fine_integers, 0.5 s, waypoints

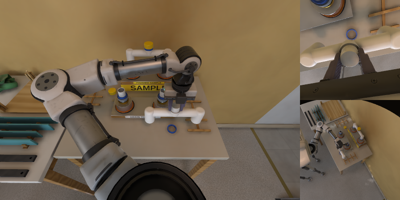R 593 -60 991, 0 0 -100, 9 -100 0, 37. Base. Camera 248 9 1421, 66 8 -75, 11 -99 0
59346,-6029,99116,31366,1416,45,3691,0,0,0

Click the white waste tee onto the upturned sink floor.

70528,8877,107243,31444,1539,4,2795,22,10,0
